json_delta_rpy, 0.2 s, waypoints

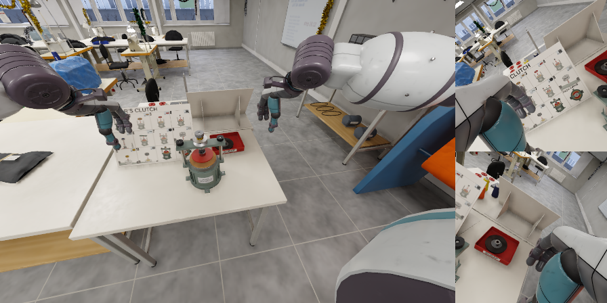R 587 -411 316, 0 1 -100, 95 -32 0, 60, tips 21 18 153, 34 98 154, 9 99 154. L 749 83 315, 0 0 -100, -95 31 0, 68, tips 21 -14 153, 34 -102 154, 9 -102 154. Camera 211 -39 630, 65 -35 -68, -47 -88 0

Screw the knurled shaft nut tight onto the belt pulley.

{"done": true}
